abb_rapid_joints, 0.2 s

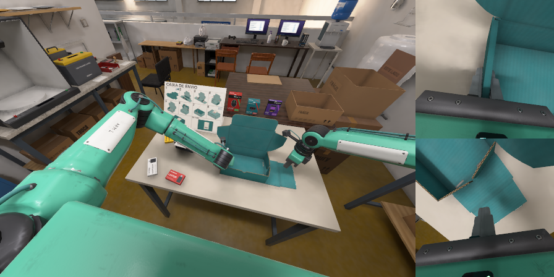R joints 97 48 -120 102 93 -59 -8, 578 -264 104, 2 10 -99, 85 -52 -3, 0. L joints 85 17 -123 102 38 -65 108, 591 42 27, 56 2 -83, -1 -100 -3, 10. Torso joints 747. Base. Camera 133 18 678, 67 16 -73, 24 -97 0
T_ROB_R: MoveAbsJ [97.2,48.1,-120.3,101.5,92.7,-59.2,-7.7], vmax, fine, tool0;
T_ROB_R: g_MoveTo 0.0;
T_ROB_L: MoveAbsJ [85.0,17.0,-122.9,102.2,37.8,-65.0,108.4], vmax, fine, tool0;
T_ROB_L: g_MoveTo 10.0;
Set_torso [746.9];
Set_base [0.0,0.0,0.0];

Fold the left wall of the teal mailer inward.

T_ROB_R: MoveAbsJ [96.8,49.5,-122.0,100.0,91.7,-58.8,5.7], vmax, fine, tool0;
T_ROB_L: MoveAbsJ [84.1,16.4,-123.5,101.5,36.0,-66.0,109.7], vmax, fine, tool0;
T_ROB_L: g_MoveTo 9.2;
Set_torso [749.5];
Set_base [0.0,0.1,0.0];
